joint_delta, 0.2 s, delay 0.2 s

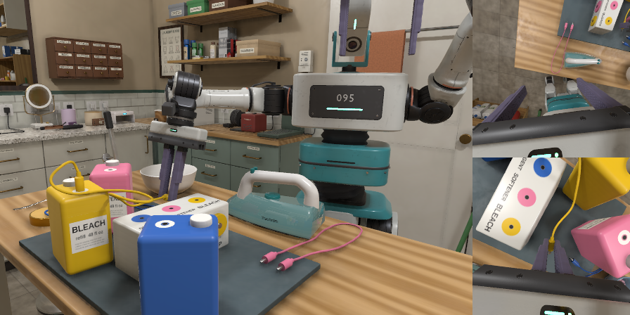R joints 91 58 -83 95 79 -91 -146, 536 -359 966, 21 -10 -97, 1 -99 10, 15. L joints 144 15 -95 68 138 -115 63, 366 72 1297, 0 0 -100, 0 -100 0, 128. Torso joints 345. Base. Camera 1211 70 1224, -91 -35 -21, -36 93 1

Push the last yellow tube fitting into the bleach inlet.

R471648495726310711633486 B500500500
